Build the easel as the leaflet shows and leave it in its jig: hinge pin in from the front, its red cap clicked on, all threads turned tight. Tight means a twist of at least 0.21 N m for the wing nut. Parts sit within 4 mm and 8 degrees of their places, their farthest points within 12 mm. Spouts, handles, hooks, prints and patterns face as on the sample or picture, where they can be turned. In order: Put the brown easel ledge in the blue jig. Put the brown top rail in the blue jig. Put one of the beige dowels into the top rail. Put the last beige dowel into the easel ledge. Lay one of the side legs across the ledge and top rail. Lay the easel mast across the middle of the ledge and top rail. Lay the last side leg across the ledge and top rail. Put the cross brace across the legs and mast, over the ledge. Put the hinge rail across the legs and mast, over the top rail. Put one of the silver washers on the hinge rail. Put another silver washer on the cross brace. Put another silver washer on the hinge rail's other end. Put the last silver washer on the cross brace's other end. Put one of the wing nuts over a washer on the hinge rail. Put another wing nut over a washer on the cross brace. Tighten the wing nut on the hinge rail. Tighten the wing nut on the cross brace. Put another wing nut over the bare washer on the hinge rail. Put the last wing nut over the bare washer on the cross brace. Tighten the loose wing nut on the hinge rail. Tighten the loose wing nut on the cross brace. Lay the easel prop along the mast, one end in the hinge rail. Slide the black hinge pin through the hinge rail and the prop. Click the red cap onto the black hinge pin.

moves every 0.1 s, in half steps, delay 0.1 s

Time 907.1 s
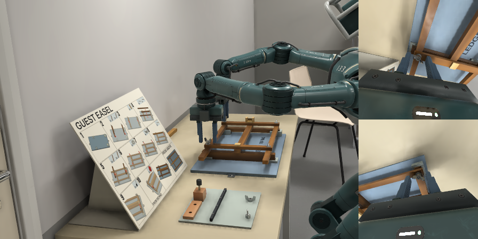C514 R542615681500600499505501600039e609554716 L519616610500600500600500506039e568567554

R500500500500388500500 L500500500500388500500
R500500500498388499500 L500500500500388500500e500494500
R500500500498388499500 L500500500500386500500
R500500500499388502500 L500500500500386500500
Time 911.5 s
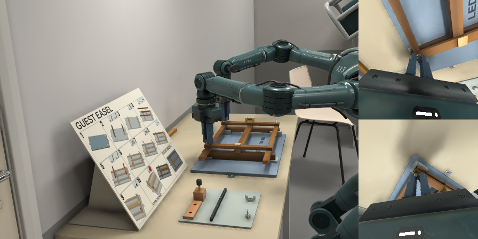C514 R543615681500600499598500518012e609551715 L519616610500600500533500406011e568568554

R500498500500614500500e501482492 L500498500500614500500
R500498500500612500500 L500498500500612500500
R500498500500610500500 L500498500500610500500
R500498500500598500500 L500500500500598500500
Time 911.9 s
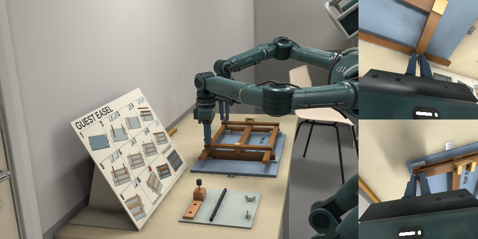C514 R542615681499600499586500448012e610548714 L519616610500600500463500407011e568568554

R500498500501580498500 L500500500500580500500e499492502
R500498500499546497500 L500498500500546500500
R500498500498516499500 L500498500
L500498500500502500500
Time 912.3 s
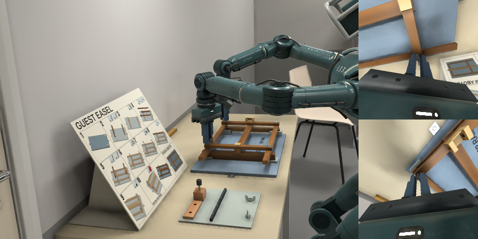C514 R542615681500600499561499420012e610547713 L519616610500600500431500427011e568567554

R500498500500500500500
R500500500500498500528 L500498500500498500528
R500500500500492500500 L500500500500492500500
R500500500500482500500 L500500500500482500500
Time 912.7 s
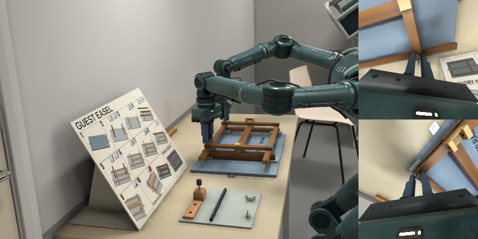C514 R542615681499600499564500423030e610547713 L519616610499600501434500425028e568567554

R500502500501466498500 L500502500500466500500
R500502500501446498500 L500502500500448500500
R500502500500420500500 L500500500500422500500
R500500500500400500500 L500500500501398498500
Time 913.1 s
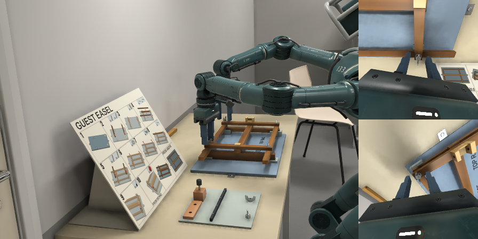C514 R542615681500600499588500452040e609549713 L519616610499600500466500406039e568567554

R502500501500390500500 L500500500501388498500
R500500500500388500500 L500500500500388500500
R500500500500388500500 L500500500500388500500
R500500500500388500500 L500500500500388500500
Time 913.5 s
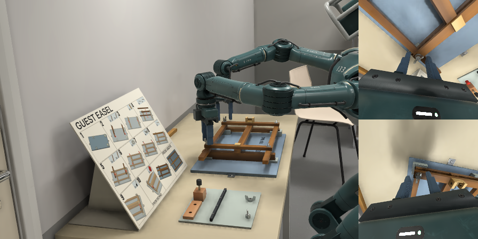C514 R542615681500600499595500531040e609551715 L519616610499600501546501411039e568568554

R500500500498386499500 L500500500501386498500
R500500500500386500500 L500500500501388498500
R500500500500388500500 L500500500500388500500
R500502500500388500500e499504502 L500500500500388500500e502492501
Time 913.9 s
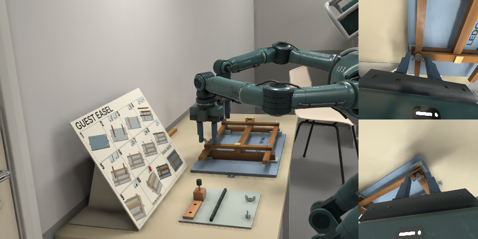C514 R542615681500600499531501595040e609554716 L519616610500600501599501484039e568568554

R499500502500388500500 L500500500500386500500
R500498500500386500500 L501498498500386500500
R500500500500386500500 L500500500501388498500
R500502500500388500500 L500500500501388498500
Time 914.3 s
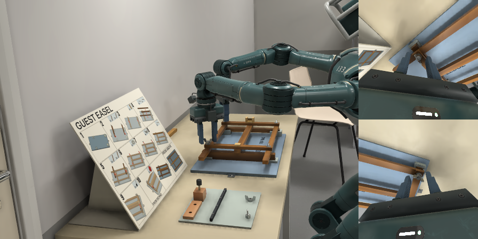C514 R542615681500600499450500587040e609556716 L519616610500600501578500562039e568567554

R500502500498388499500 L502502501498386499500
R501500498498386499500 L500500500498386499500
R500500500500386500500 L500500500500386500500
R500500500500386500500 L500500500500386500500
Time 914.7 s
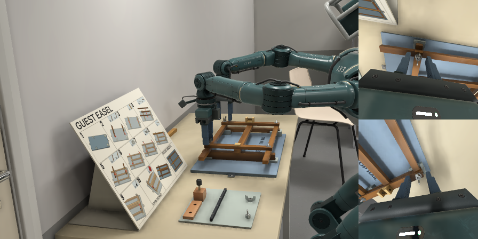C514 R542615681500600499405500532040e608558717 L519616610500600500516500599039e568567554

R500500500500386500500 L500500500500386500500
R500500500500388500500 L500500500500388500500
R500500500500388500500 L500500500500388500500e500494500
R500500500498386499500 L500500500500386500500
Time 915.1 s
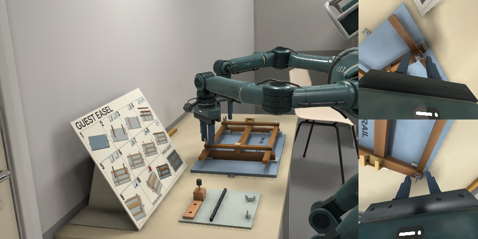C514 R542615681500600499413500451040e608560718 L519616610499600500438499578039e568567554

R500500500498386499500 L500500500500386500500
R500500500500388500500 L500500500501388498500
R500500500500388500500 L500500500501386498500
R501500498500392500500 L500500500500392500500
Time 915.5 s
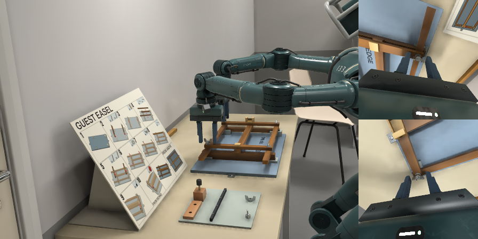C514 R542615681500600499488499401040e608561718 L519616610500600501400500496039e568566554

R500500500500408500500 L500500500500410500500
R500500500500430500461 L500500500500432500461
R500500500500456500500 L500500500500456500500
R500502500
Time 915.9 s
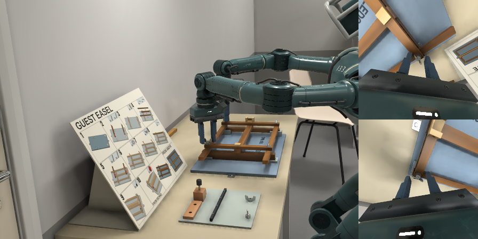C514 R542615681500600499532499405026e608562718 L519616610499600500411500454020e568566554

R500502500500522500500 L500502500500522500500
R500500500500560500500e502490501 L500502500500560500500e501494503
R500500500500588500500 L500500500500590500500
R500500500500604500500 L500500500500604500500
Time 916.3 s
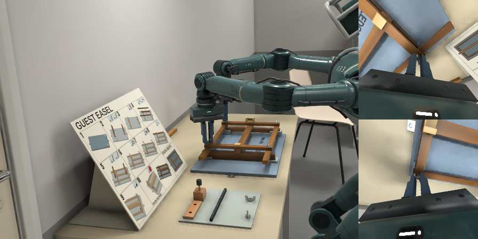C514 R542615681500600499485499401012e608561718 L519616610500600500400500500011e568566554

R500498500500612500500 L500500500500612500500
R501498498500614500500 L500500500500614500500
R499498497500614500500 L500500500500614500500
R499500497500612500500 L500500500500612500500
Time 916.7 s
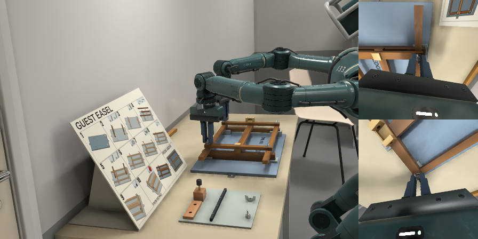C514 R543615681500600499423500437012e608560718 L519616610500600500426500567011e568566554

R499500497500612500500 L500500500500612500500
R499498497499614502500e503488499 L500500500500614500500
R499498497497614501500 L500500500502614501500
R499498497497614501500 L500500500502614501500
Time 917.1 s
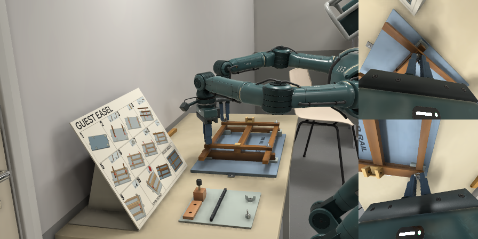C514 R543615681500600499401500515012e609558717 L519616610500600500499500600011e568567554

R499498497500612500500 L500500500499612502500e500492500
R499498497500612500500 L500500500499612502500
R499498497499614502500 L500500500502614501500
R498498499499614502500 L500500500502614501500
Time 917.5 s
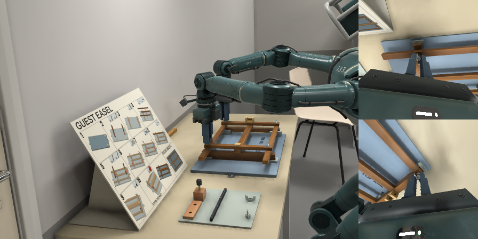C514 R543615681500600499454500589012e609557717 L519616610500600500580500559011e568567554

R498498499500612500500e502488496 L500500500502612501500
R498498499500612500500 L500500500500612500500
R498498499500612500500 L500500500499612502500
R498498499499614502500 L500500500500614500500
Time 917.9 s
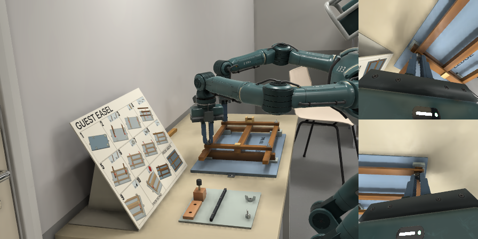C514 R543615681500600499524501597012e609555716 L519616610500600500600500491011e568567554

R497498501499614502500e503484497 L500500500500614500500
R497498501500614500500 L500500500502614501500
R497498501500614500500 L500500500500614500500
R499498502500614500500 L500500500500612500500
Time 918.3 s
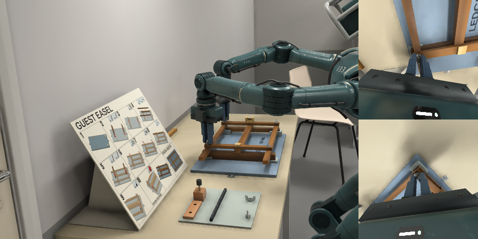C514 R543615681500600499593501538012e609552715 L519616610500600500551500414011e568568554

R499498502500614500500 L500500500500612500500
R499498502500612500500 L500500500500614500500
R499498502500612500500 L500500500500614500500
R500498500500610500500e500482489 L500500500500610500500
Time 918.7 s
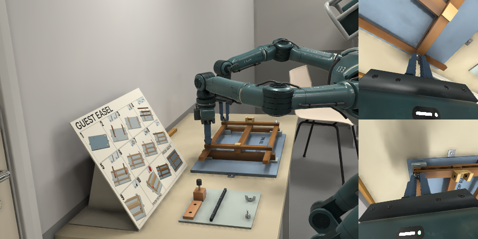C514 R542615681499600499590500457012e609550715 L519616610500600500471500404011e568568554

R500498500501598498500 L500500500500598500500
R500498500501580498500 L500500500500578500500
R500498500498548499500 L500500500500546500500
hold
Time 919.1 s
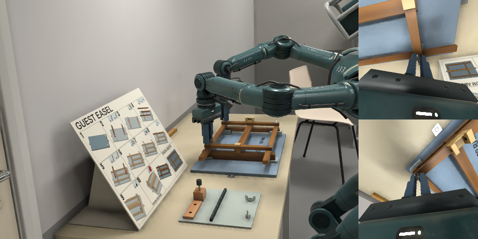C514 R542615681499600499561500421012e610547713 L519616610500600500432500427011e568568554

L500500500500504500500
hold
L500500500500500500500
R500498500501498498528 L500500500500498500528
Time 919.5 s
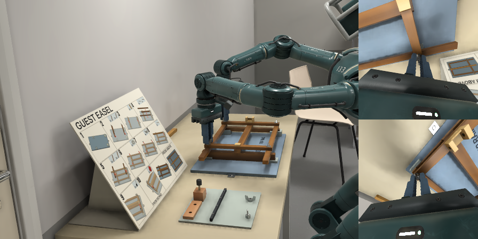C514 R542615681499600499561499420012e610547713 L519616610500600500430500428011e568568554

R500500500501492498500 L500500500500492500500
R500502500500482500500 L500500500500482500500
R500502500500466500500 L500500500500464500500
R500500500500446500500 L500500500500444500500e500492500
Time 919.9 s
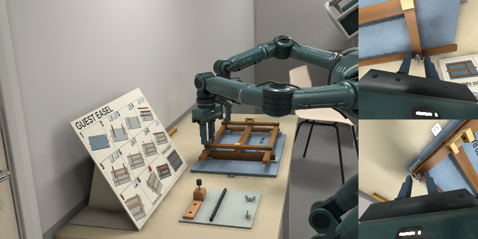C514 R542615681500600499575500433040e609548713 L519616610499600500446500416039e568568554

R500500500500420500500 L500500500500420500500
R502500501500398500500 L500500500500400500500
R502502501500390500500 L500500500501390498500
R500500500500388500500 L500500500501386498500
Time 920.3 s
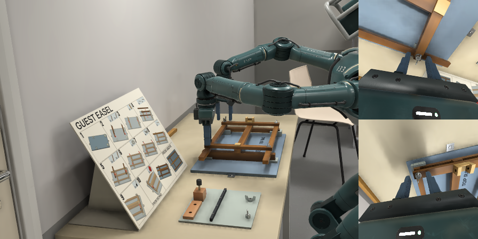C514 R543615681500600499600500501040e609550715 L519617610500600501516501401039e568568554

R498500499500386500500 L500500500500386500500
R500500500500386500500 L500500500500388500500
R500502500500388500500 L500500500500388500500
R500500500500388500500 L500500500500386500500
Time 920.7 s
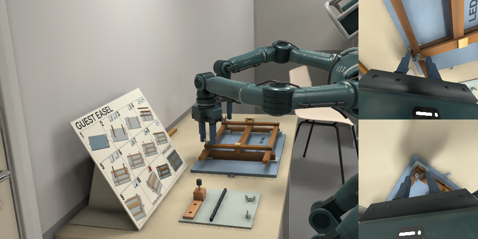C514 R542615681500600499566501575040e609553716 L519617610500600500584501446039e568568554

R500500500500388500500 L500500500500388500500
R500500500500386500500 L500500500500386500500e499490502
R500500500500388500500 L500500500500388500500
R500500500500388500500 L500498500500388500500
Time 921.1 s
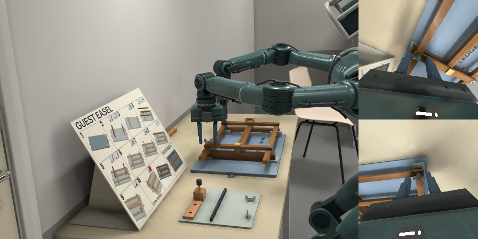C514 R542615681500600499500501600040e609556717 L519617610499600500599501516039e568567554

R500500500500386500500e500500500 L500500500501386498500
R500500500500386500500 L500500500501386498500
R501500498500388500500 L500500500500388500500
R500502500500388500500 L500500500500388500500
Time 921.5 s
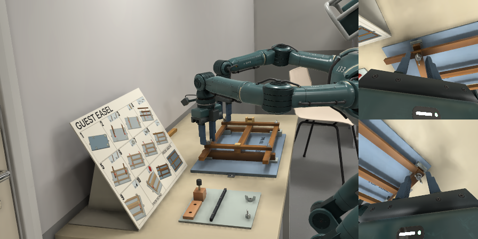C514 R542615681500600499419500559040e609557717 L519616610500600501546500589039e568567554

R500500500500388500500 L500500500500388500500
R500500500498388499500 L500500500500386500500
R500500500498388499500 L500500500500388500500
R500500500500386500500 L500500500501386498500
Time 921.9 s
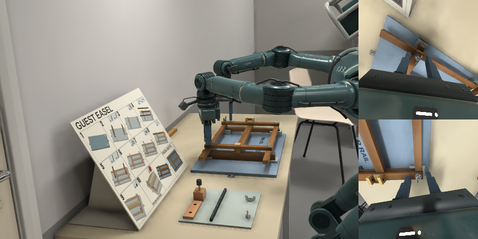C514 R542615681500600499400500490040e608559717 L519616610499600501475499597039e568567554

R500500500500386500500 L500500500501386498500
R500500500500388500500 L500500500500388500500
R500500500500388500500 L500500500498388499500
R500500500500388500500 L500500500501388498500
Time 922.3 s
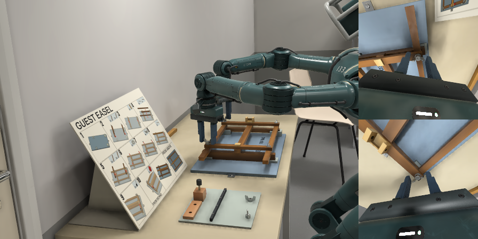C514 R542615681500600499441499419040e608561718 L519616610499600500411499546039e568567554

R500500500500388500500 L500500500500388500500
R500500500500390500500 L500500500500390500500e500494500
R500500500500408500500 L500500500500408500500
R500500500500432500461 L500500500501432498461
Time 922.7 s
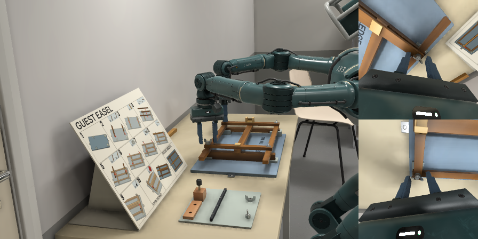C514 R542615681500600499514499401040e608562718 L519616610499600500404499471039e568566554

R500502500500456500500 L500502500501456498500
L500502500500482500500
R500500500500514500500 L500500500500522500500
R500500500500544500500 L500500500500560500500
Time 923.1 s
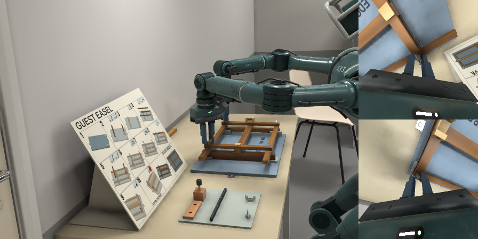C514 R542615681500600499524499403012e608562718 L519617610500600501406500465012e568566554

R500500500500578500500 L500500500500590500500
R500500500500600500500e501488498 L500500500499606502500
R501498498500610500500 L500500500499610502500
R501498498500612500500 L500500500500612500500
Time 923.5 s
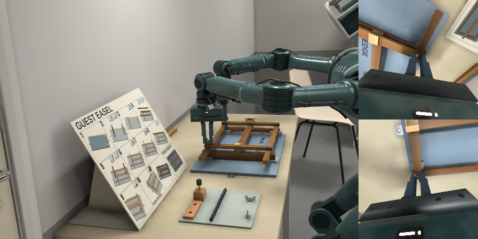C514 R542615681500600499462499407012e608561718 L519617610500600500405500530011e568567554

R501500498500612500500 L500500500500612500500
R499500497500612500500 L500500500502614501500
R499498497500612500500 L500500500502614501500
R499498497499612502500 L500500500502612501500e501494498
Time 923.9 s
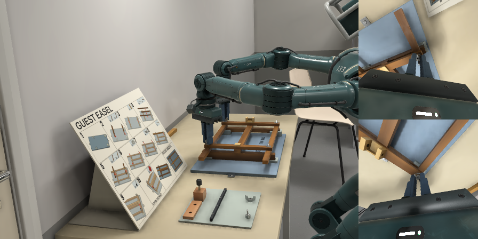C514 R542615681500600500406500465012e608560717 L519617610500600500458500591011e568567554

R499498497497612501500 L500500500499612502500
R499498497497612501500e501486498 L499500502501614503500
R499498497499612502500 L499500502502614501500
R499498497499612502500 L498500499502612501500
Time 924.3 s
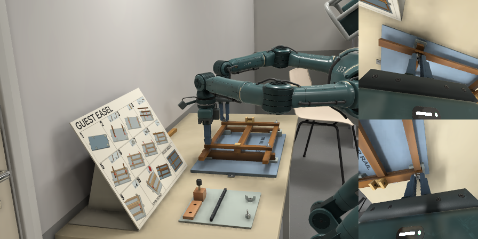C514 R543615681500600500411500546012e609557717 L519617610500600500539500592011e568567554

R499498497499614502500 L500500500500612500500
R497498497500612500500 L500498500500612500500
R497498497500612500500 L500498500502614501500
R498498499499612502500 L500498500502614501500
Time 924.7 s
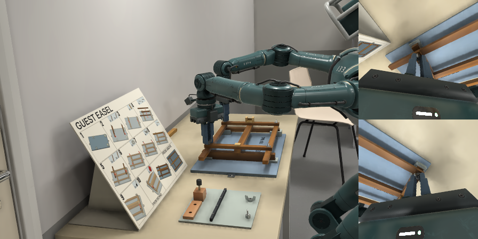C514 R543616681500600500483500599012e609556716 L519617610500600501597500523011e568567554

R498498499499612502500 L500500500500614500500
R498498499499614502500 L500500500500614500500
R498498499500614500500e501482492 L500500500500612500500
R497498501500612500500 L500498500500612500500
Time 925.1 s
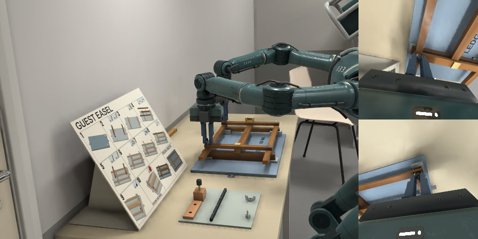C514 R543616681500600499553501584012e609554716 L519617610500600500588501452011e568568554

R497498501500612500500 L500498500500614500500
R497498501500614500500 L500498500500614500500
R497498501500612500500 L500500500500612500500
R499498502500614500500 L500500500500614500500e499492502
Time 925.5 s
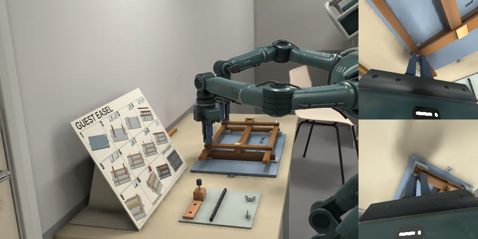C514 R543616681500600499598500518012e609551715 L519617610499600501523501403011e568568554

R499498502502612501500 L500500500500612500500
R499496502500610500500 L500498500500610500500
R500496500500590500500 L500498500500600500500
R500498500500566500500 L500498500500580500500
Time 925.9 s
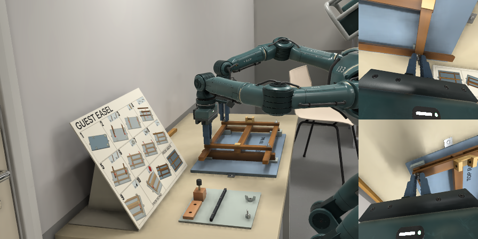C514 R542615681499600499583500445012e609549714 L519617610500600501447500415011e568568554

R500500500501534498500 L500498500500546500500
R500500500499512497500
hold
R502498501500500500500
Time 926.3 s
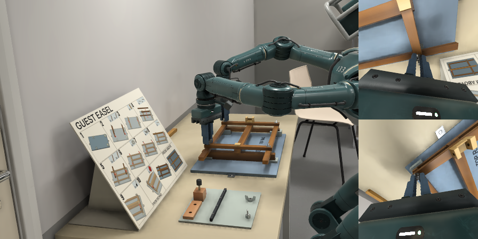C514 R542616681500600499573499432012e609548713 L519617610500600501431500428011e568568554

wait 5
L500496500
hold
hold
hold
R500498500500492500528 L500498500500492500528
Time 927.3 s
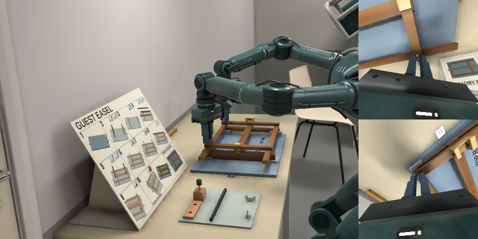C514 R542615681499600499574500433012e609548714 L519617610500600501432500427012e568568554

R500498500500480500500 L500498500500480500500
R500500500501454498500 L500500500500456500500
R500502500501428498500 L500502500500430500500
R501502498498408499500 L500502500499408497500
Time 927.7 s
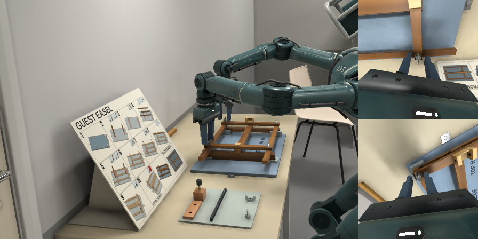C514 R542615681500600499595500467040e609549714 L519616610499600501465500406039e568568554

R500500500500396500500 L500500500501394498500
R500500500500390500500 L500500500500388500500
R500500500500386500500 L501500498500386500500
R500502500500386500500 L500500500500386500500
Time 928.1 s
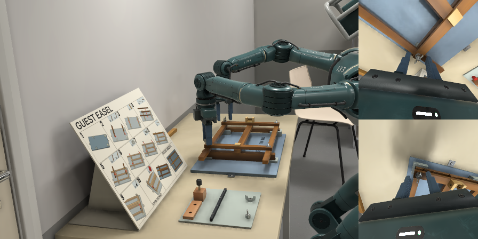C514 R542615681500600499593500537040e609553715 L519616610499600500536501407039e568568554

R500500500500388500500 L500500500501388498500
R500500500500386500500 L500500500501388498500e499496502
R500500500500386500500 L500500500500386500500
R500500500500386500500 L500500500500386500500
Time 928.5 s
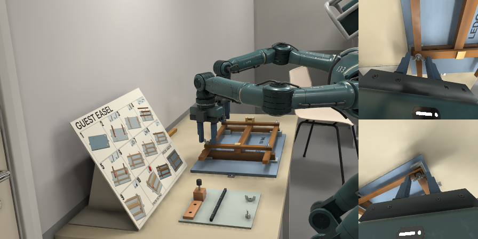C514 R542615681500600499525501597040e609555716 L519616610499600500596501474039e568567554

R502500501500388500500 L500500500500388500500
R500500500500400500500e501504503 L500500500500398500500
R500500500500416500461 L500500500500416500461
R498500499500444500500 L500500500500444500500
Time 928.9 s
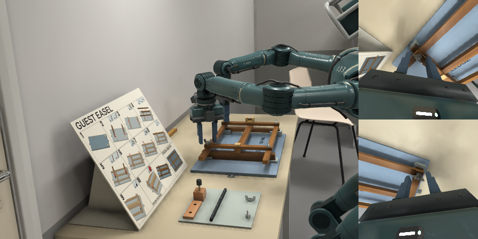C514 R542615681500600499458501591033e609556717 L519616610499600500591500541030e568567554

R500500500500476500500 L500500500500476500500
R500500500500512500500 L500500500500514500500
R500500500500546500500 L500500500500546500500
R500500500500578500500 L500500500500578500500
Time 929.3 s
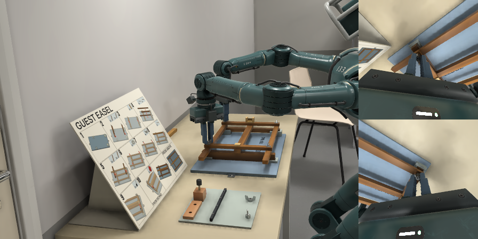C514 R542615681500600499467501594012e609557717 L519616610499600501595500531012e568568554

R500500500500600500500 L500500500500600500500
R500500500500610500500e502484496 L500500500500610500500e502494501
R501500498500610500500 L500500500500610500500
R501500498500590500500 L500500500500590500500
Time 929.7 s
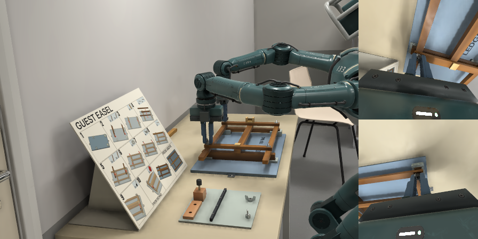C514 R543615681500600499542501591012e609554716 L519616610500600500590500457011e568567554

R499500497500566500500 L498500499500566500500
R499500497500536500500 L498500499500536500500
hold
hold
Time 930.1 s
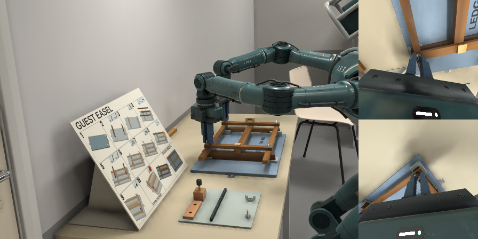C514 R543615681500600500568500573012e609553716 L519616610500600500572500431011e568567554

hold
R499500497497520501500 L498500499500520500500
R499500497499546502500 L498500499500546500500
R499500497499574502500 L498500499499574502500
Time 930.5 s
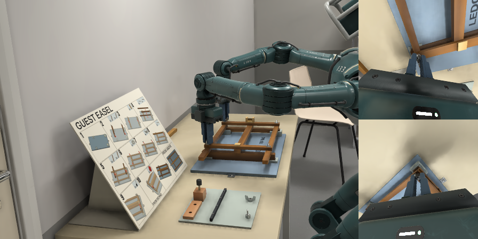C514 R543615681500600499579500561012e609553716 L519616610500600500560500420011e568567554

R499500497500594500500 L498500499499594502500
R499500497499604502500 L498500499500604500500
R499498497499606502500 L497500501500606500500
R499498497497606501500 L497500501502606501500
